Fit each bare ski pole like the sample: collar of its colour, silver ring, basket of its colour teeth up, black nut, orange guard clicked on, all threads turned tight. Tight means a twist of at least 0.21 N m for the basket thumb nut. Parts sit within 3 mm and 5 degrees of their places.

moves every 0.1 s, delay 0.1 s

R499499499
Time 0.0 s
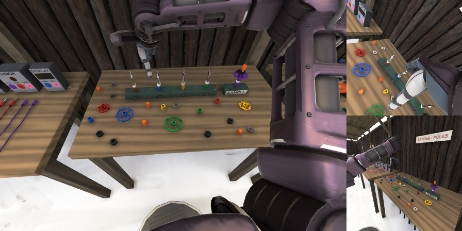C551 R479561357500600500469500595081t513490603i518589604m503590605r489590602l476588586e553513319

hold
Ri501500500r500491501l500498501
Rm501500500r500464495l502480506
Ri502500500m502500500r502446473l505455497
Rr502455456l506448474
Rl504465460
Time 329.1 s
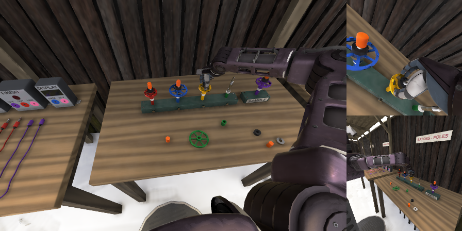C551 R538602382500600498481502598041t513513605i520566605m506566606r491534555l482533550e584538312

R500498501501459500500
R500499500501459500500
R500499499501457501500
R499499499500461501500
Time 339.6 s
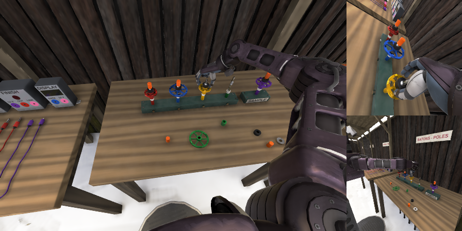C551 R539602383500600500412500547039t513513604i520564605m506565605r492534555l482533550e582547313

Rt500504500i500496500m500496500
Rt500504500i500496500m500496500
Rt500504500i500496500m500496500
Rt500504500i500496500m500496500
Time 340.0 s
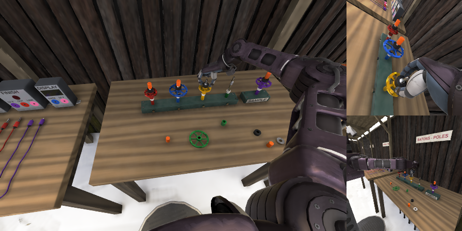C551 R540602384500600500412500547029t513518604i520559605m506560605r492534555l482533550e583547313

Rt500499500i500501500m500496500
Rm500498500
Rt501511498i499495499m499496499r500500499
Rt502522494i499489498m499492497r500500497l500500498
Rt501515497i499493499m499495498l501500498
Rt501516495i499492498m500493497
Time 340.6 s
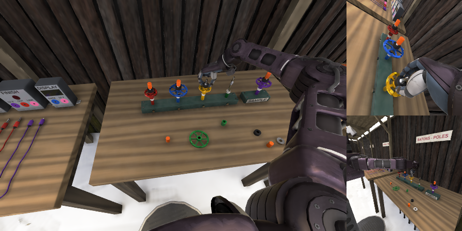C551 R540602384500600500412500547023t513521604i519557605m505556605r492534554l482533549e583547313

Rt501518494i499490497m500492497r500500498l501501498
Rt501520494i499489497m500491497r500500498
Rr500500498l500500498
Rr500500498l500500498
R499499499500502500500r500500498
R499499499500510500500
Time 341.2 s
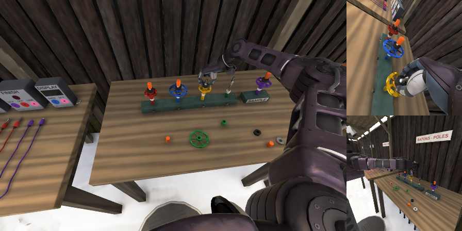C551 R540602384500600500412500547022t513521604i520557605m505556605r492534550l483533546e583547313

R499499499500520499500m500492497r500501498l500501498
R499499498500526499500t502521493
R499499498500527500500t503519494
R499499499500527501500t505519494r499501499l500501499
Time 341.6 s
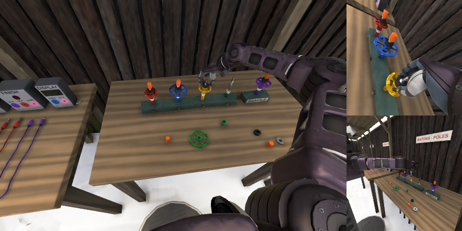C551 R540602383501600499429501570021t509523604i520556605m505555605r492535548l482534543e585545311

R499499499500527501500t508520494i498490497
R499499499500527500500t510522492i498489496m499490496e501490498
R499499499500527500500t512525491i498487496m499489495r500501499
R499499499500527500500t513526490i497487495m499488494
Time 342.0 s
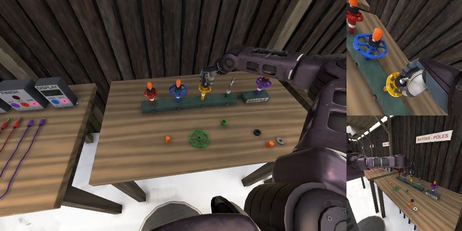C551 R540602383500600499459500591019t505524603i521555605m505555605r491536547l482535543e587542309

R499499499500527500500t516526490
R499498499500522500500t518526490
R499498499500515500500
R495498498500510500500t518524490i498485495m500494498
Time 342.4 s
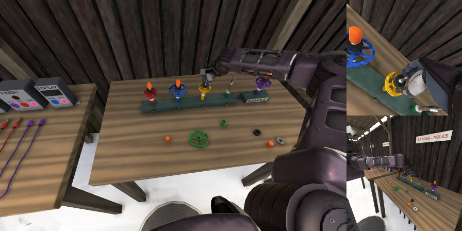C551 R540602384499600500491500600013t505527603i519555605m504550602r492536547l482535543e585541310

R494498498500509500500
R494498498500509500500
R494498498500510500500
R494498498500516500500t519523489i498484494m500495498e490495507
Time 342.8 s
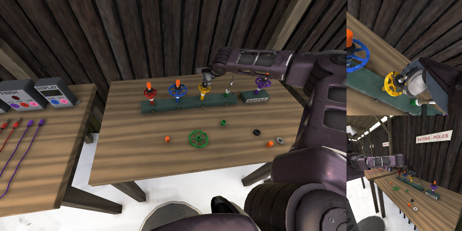C551 R540602383500600500504500600013t505528602i520555605m504550603r492536547l482535543e584541311

R494498498500522501500
R493498499500520501500t510525490i498484495m500491497
R493498499499513500500
R491497500499510500500i497484495m500494498
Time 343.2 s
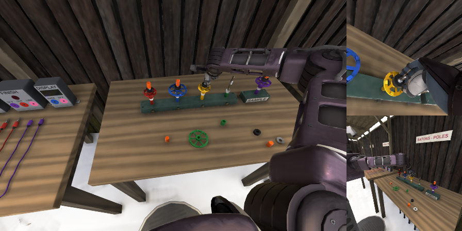C551 R541602383499600500529500596006t504531601i521555605m504546601r492536547l482535543e580539314

R492498500500509500500t511521491i497483494m500493497
R492498499500508501500t512521491
R492498499500509501500
R492498499499515501500
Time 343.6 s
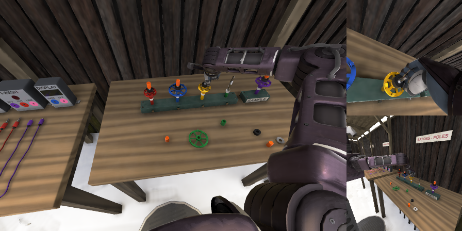C551 R541602383500600501540500592002t502535600i521553605m505546602r492536547l482535543e578539316

R491498499499522501500e480493511
R491498499499526501500t513519492i496484495m500491497e474487513
R491498499500525500500e473486512
R492499499500515500500t511510496
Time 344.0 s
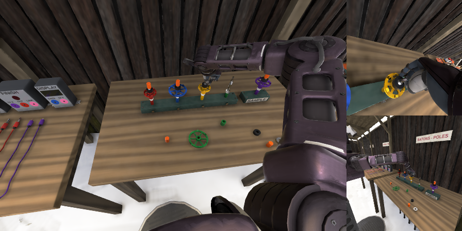C551 R541602383499600500568500573000t503545597i521551605m505547604r492536547l482535543e571537319

Rt512511495i496484494m499488494
R492499499499501501500
hold
hold
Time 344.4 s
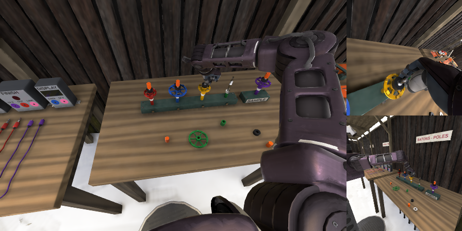C551 R541602384500600501575499566000t504545597i520549605m508547604r492536547l482535543e567535321

R497499499500500500500
hold
hold
Rt511511495i497485494m496488494
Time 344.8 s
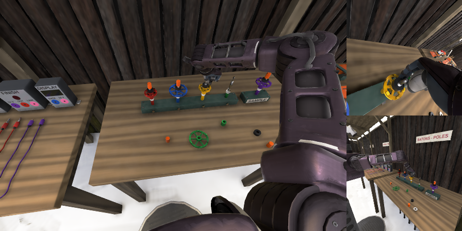C551 R542602384501600501575499566000t504545597i520548605m508547604r492536547l482535543e568535321

R499499499500500500500
hold
Rt512512494m499486493
Rm500487493
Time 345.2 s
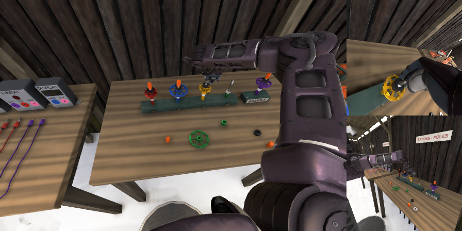C551 R542602384501600502576498565000t503545598i519547605m504547605r492536547l482535543e568535321

R500499498500500500500
Rt512512493i498486494m498488494
R499499498
hold
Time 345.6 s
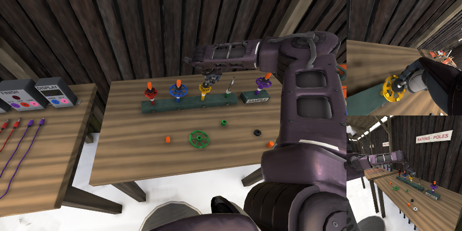C551 R543602384501600503576497565000t503544598i519545605m501547605r492536547l482535543e569535320

Rt512512493
Rm502488494
Rt511510493i497489495m502489494
Rt510498499i498499498m502498497r500499502l500500501
Rt507478505i501512501m501513501r500498505l501498505
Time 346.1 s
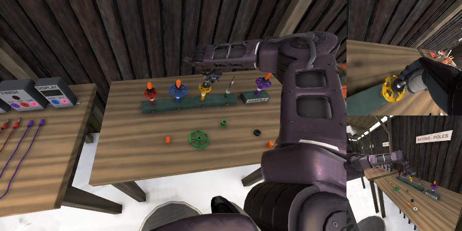C551 R543602384501600503576497565000t504544597i520544605m504547606r492536547l482535543e569535321

Rt505468506i500520501m500521502r500497506l500498504
Rt506465506i500521501r500499506l501498506
Rt507463506i499513500r500500504
Rt508463505m500503499l500500503
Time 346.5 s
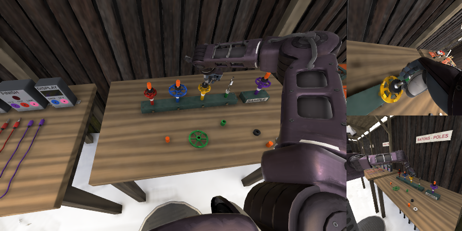C551 R543601385501600503576497565016t509534597i520561605m505564607r492533553l482533547e568535321

Rt508468503i500501500m500500499
R495507498t508474501m500499499r500500501
R489506498498499501500t501494501
R484501496497492502500t497511501e496496501
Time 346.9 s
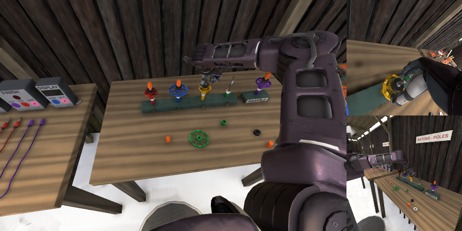C551 R542601384501600503576498566052t516502603i520566605m505567606r492534555l482533550e569535321

R489500496498473501500t495516501e513495493
R495499497499456500500t497513501m500499499e532502484
R500499498500448500500e541513479
R501499499500447501500
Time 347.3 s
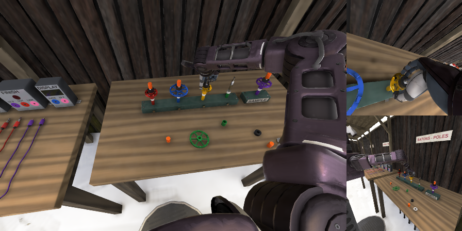C551 R538602383500600499549501587044t513510604i520566605m505566606r492534556l482533550e574535318

R501499499500449501500
R499499499500452500500
R499499499501455500500
R499499500501457501500
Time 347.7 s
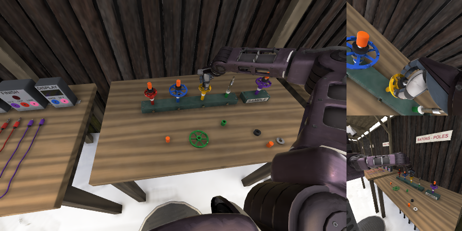C551 R538602383500600498479502598040t513513605i520566605m505566605r492534556l482533550e584539311

R501499500500458501500
R500499500500458500500e496522505
R498499499501458500500
R498500498501470501500
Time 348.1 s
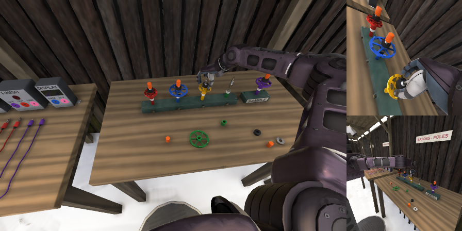C551 R538602383501600498428501569040t513513605i520566605m505566605r492534556l482533550e585544311

R498499498501486501500
R499499498
hold
R500499499t500502500i500497500m500496500
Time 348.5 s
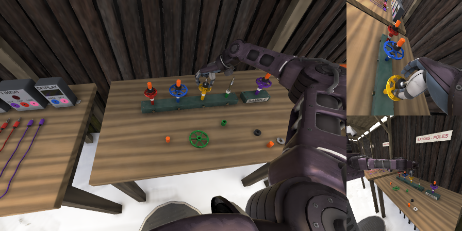C551 R538602383500600499412500547041t513513605i520566605m505566605r492534556l482533550e582548313

R503499500t500504500i500495500m500495500
R507499500i500495500m500495500
R506499500t500505500i500495500m500495500
Rt500505500i500495500m500495500
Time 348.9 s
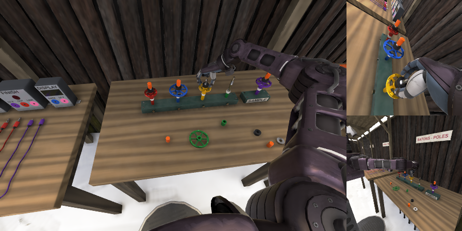C551 R539602383500600500412500547033t513516605i520562605m505561605r492534556l482533550e583548313

Rt500505500i500495500m500495500
Rt499505500i500501500m500495500
R500499498t499503500i500501500m500499500
Rt500510498i499495499m500496499r500500499l500500499
